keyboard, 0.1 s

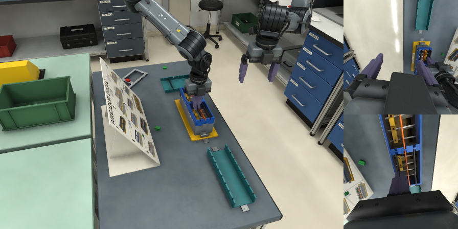R 110 654 777, 2 100 -5, 97 0 26, 2. L 301 477 721, 0 100 0, -100 0 -5, 94. Base. Camera 1631, 1 67 74, 100 -1 0

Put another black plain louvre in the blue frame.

R> x2
